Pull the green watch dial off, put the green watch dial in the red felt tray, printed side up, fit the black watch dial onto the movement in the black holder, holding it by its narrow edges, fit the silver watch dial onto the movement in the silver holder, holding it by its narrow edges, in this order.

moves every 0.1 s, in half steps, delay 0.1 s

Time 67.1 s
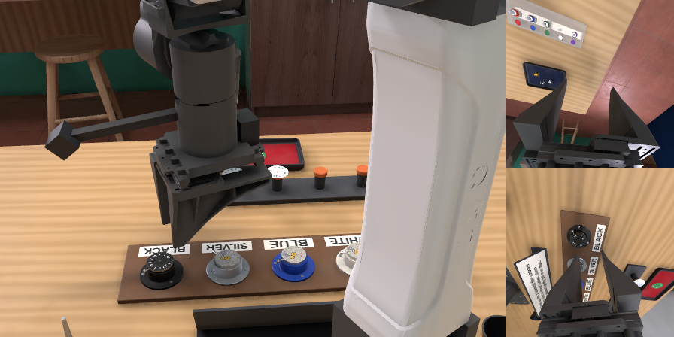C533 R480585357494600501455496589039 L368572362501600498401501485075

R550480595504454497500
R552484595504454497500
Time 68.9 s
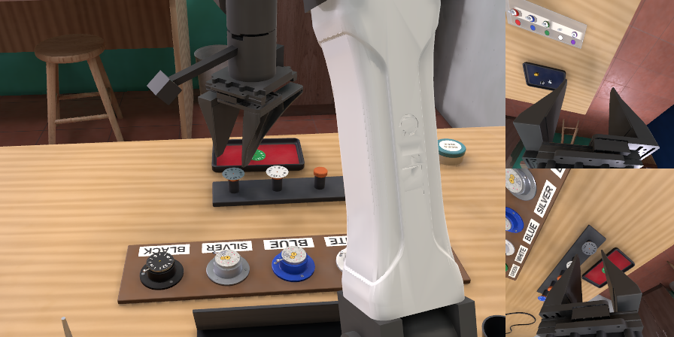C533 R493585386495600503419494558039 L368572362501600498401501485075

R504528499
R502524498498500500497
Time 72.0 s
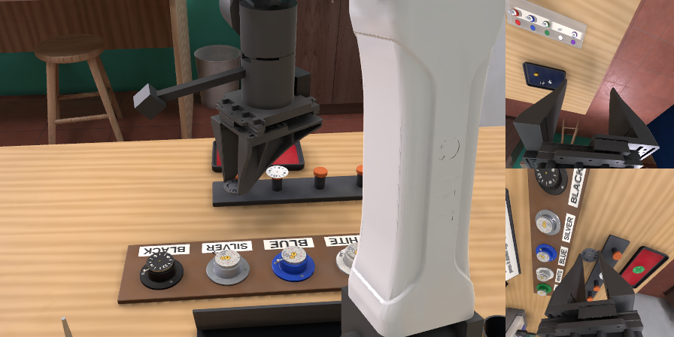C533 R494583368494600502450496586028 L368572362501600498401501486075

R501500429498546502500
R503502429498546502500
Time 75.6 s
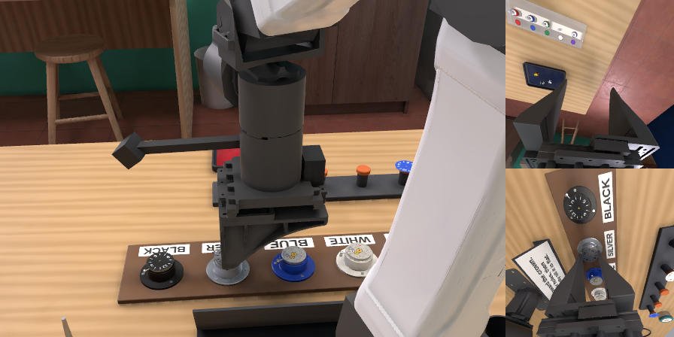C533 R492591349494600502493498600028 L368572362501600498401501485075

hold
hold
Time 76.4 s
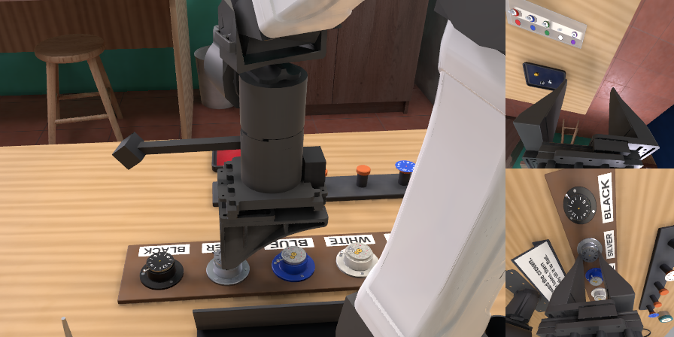C533 R492591349494600502493497600028 L368572362501600498401501485075

R504510497
hold
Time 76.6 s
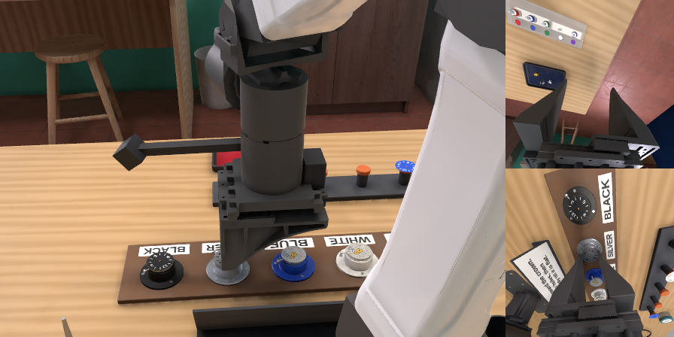C533 R492591349493600502493497600028 L368572362501600498401501485075

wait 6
R504508497
R504508497500500500510
R504508497
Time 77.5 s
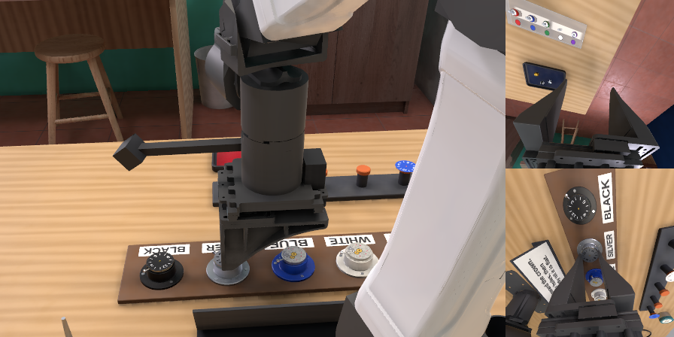C533 R492591349493600503493497600030 L368572362501600498401501485075

hold
R500500502
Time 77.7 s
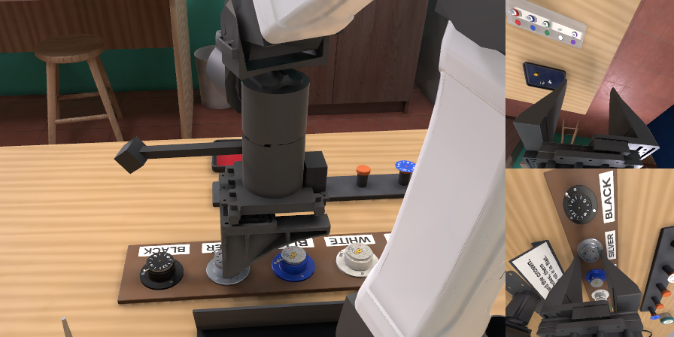C533 R493592349493600502493498600038 L368572362501600498401501485075

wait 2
R500490502
R500478500500500500532
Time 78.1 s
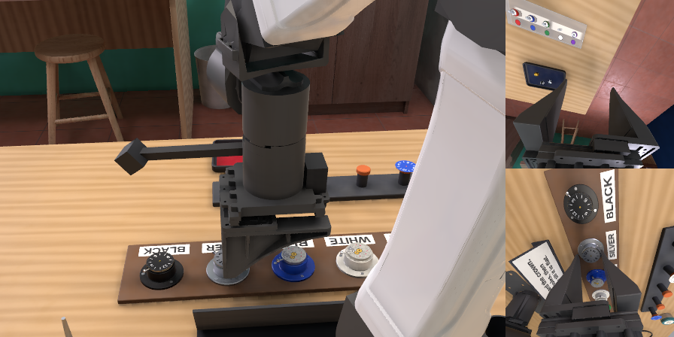C533 R492592348493600502492498600038 L368572362501600498401501485075

R500462500
R498450500502498500500
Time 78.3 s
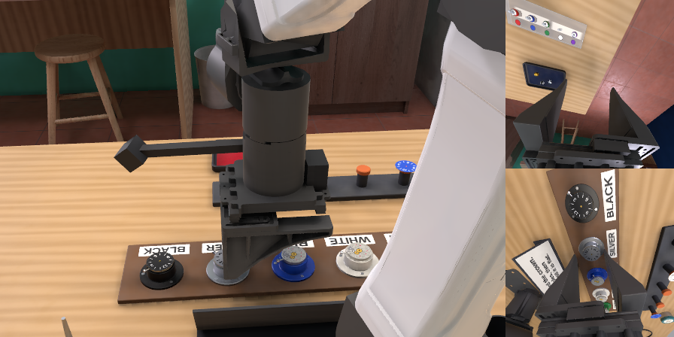C533 R492589348493600501492498600068 L368572362501600498401501485075

R498436500
R498428498
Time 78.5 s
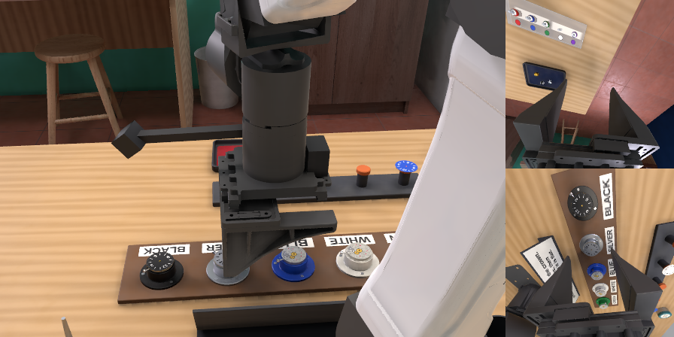C533 R492585348494600502492498600070 L368572362501600498401501485075

R500428498
R502438500500500498500
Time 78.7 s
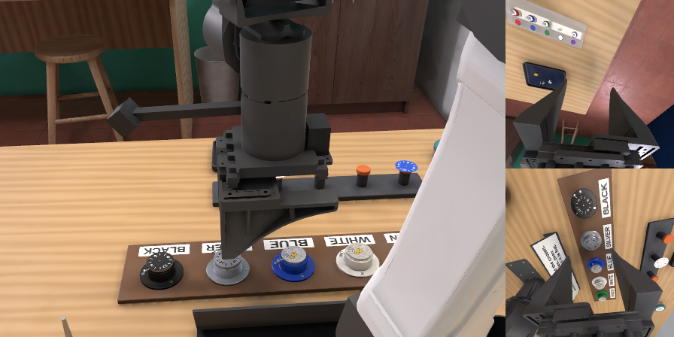C533 R492578348493600502492497600070 L368572362501600498401501485075

R502452500
R500464500
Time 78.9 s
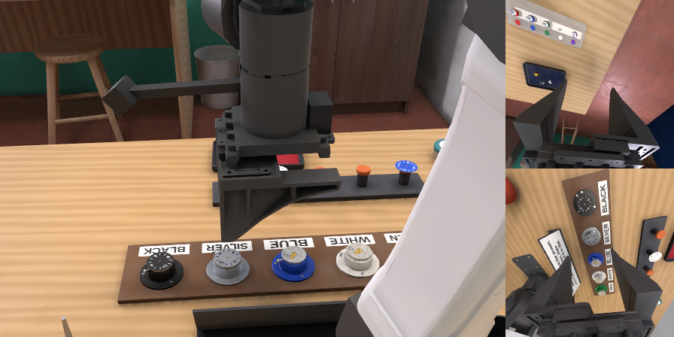C533 R492574348494600501492498600070 L368572362501600498401501485075

R500478500
hold
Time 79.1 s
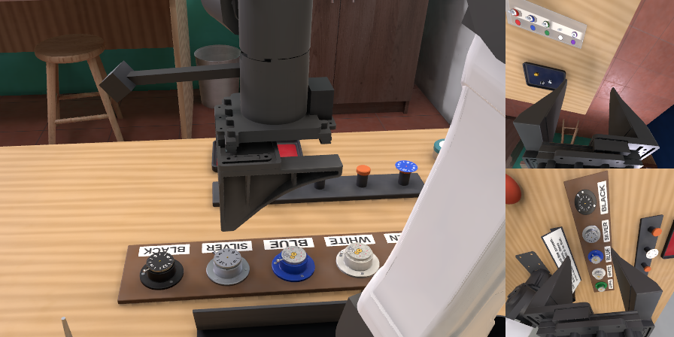C533 R492572348494600501492498600070 L368572362501600498401501485075

hold
hold
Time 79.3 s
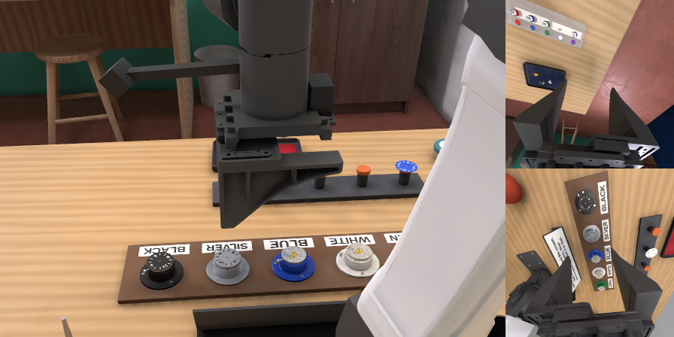C533 R492572348494600501492498600070 L368572362501600498401501485075

hold
hold
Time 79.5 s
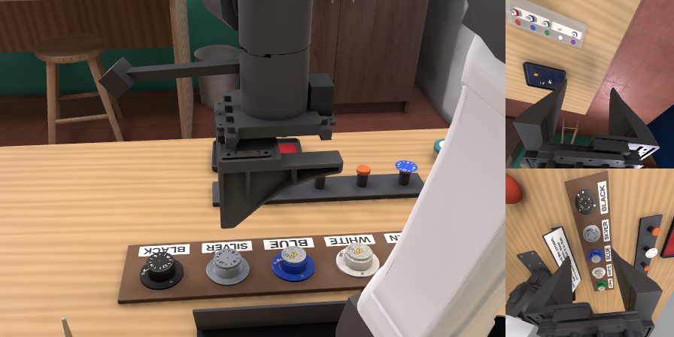C533 R492572348494600501492498600070 L368572362501600498401501485075

hold
hold
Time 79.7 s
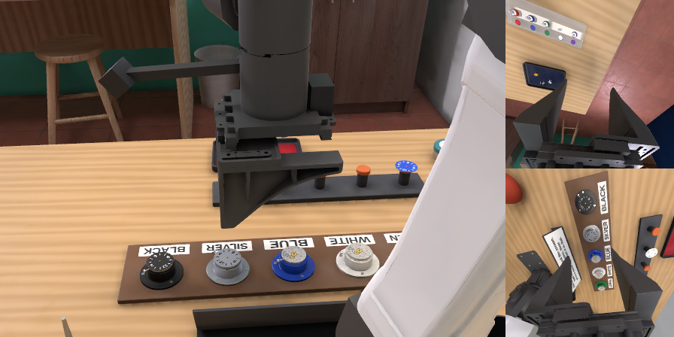C533 R492572348494600501492498600070 L368572362501600498401501485075

hold
hold
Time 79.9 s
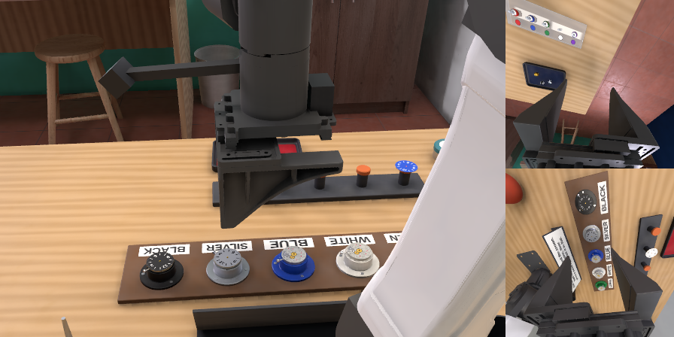C533 R492572348494600501492498600070 L368572362501600498401501485075

done
